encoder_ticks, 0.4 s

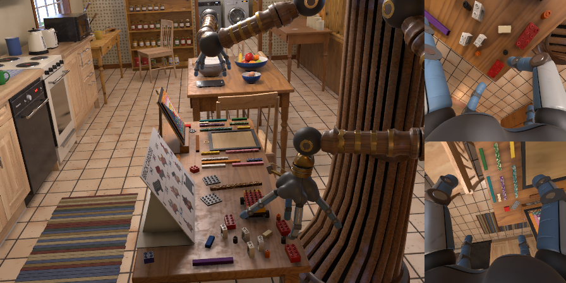R joints 29 66 79 95 -66 -102 -129, 259 -852 1074, 0 0 -100, 98 18 0, 195, tips 0 -110 179, 109 0 179, 0 109 179, -109 0 179. L joints 82 56 -114 115 47 -78 107, 534 323 861, 13 -7 -99, -43 -90 0, 77, tips 0 48 179, 146 0 158, 0 -48 179, -146 0 157. Torso joints 483. Base. Camera 1150 1199 1598, -36 -85 -39, -91 41 -4
2378,2801,2946,3130,1292,886,576,195,0,-110,179,109,0,179,0,109,179,-109,0,179,2980,2684,753,3357,2585,1160,3260,77,0,48,179,146,0,158,0,-48,179,-146,0,157,483,0,0,2048

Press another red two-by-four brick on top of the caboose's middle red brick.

2378,2801,2945,3131,1291,886,576,195,0,-110,179,109,0,179,0,109,179,-109,0,179,3006,2660,744,3327,2556,1165,3322,76,0,48,179,146,0,158,0,-48,179,-146,0,157,482,0,0,2048
